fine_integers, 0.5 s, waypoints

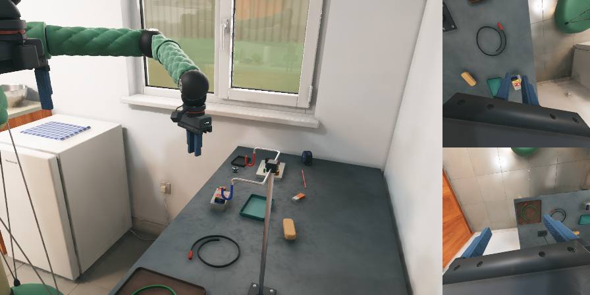R 690 -292 1348, 0 0 -100, 0 100 0, 110. L 862 139 1118, -1 1 -100, -86 51 1, 22. Camera 1166 -723 1511, -23 90 -38, 97 25 2
68978,-29239,134791,-9,-31399,0,11000,86195,13885,111842,15480,-27292,-126,2224

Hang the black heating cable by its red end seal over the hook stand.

69025,-29249,134810,-7,-31406,9,11000,88330,4292,95609,22357,-22011,24,2224
